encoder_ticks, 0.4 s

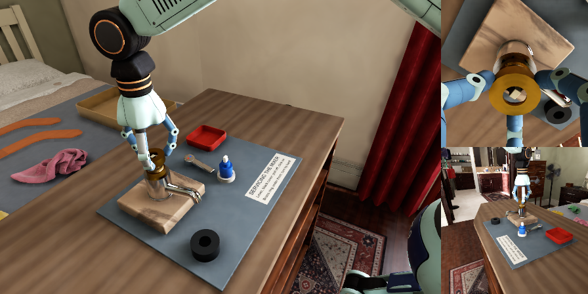R joints -18 42 67 -3 63 -168, 579 188 146, 0 0 -100, -99 -11 0, 45, tips 0 -30 146, 26 16 146, -26 15 146. Torso joints 264. Base. Camera 198 482 487, 46 -67 -58, -84 -54 -4
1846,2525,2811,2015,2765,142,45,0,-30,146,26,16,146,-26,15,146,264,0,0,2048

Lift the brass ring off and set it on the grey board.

1846,2453,2880,2016,2771,248,30,0,-9,137,1,-1,133,-1,2,134,264,0,0,2048
